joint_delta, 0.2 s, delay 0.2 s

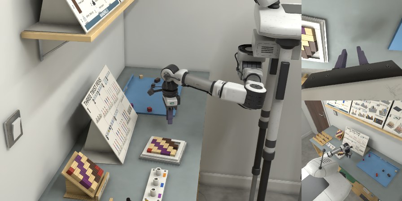R joints -95 92 82 114 85 97 -37, 589 276 921, -1 1 -100, 30 -95 -1, 31. Torso joints 606. Base. Camera 394 1886 1780, 16 -89 -43, -98 -18 1

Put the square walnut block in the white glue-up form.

R637523509550474474140500
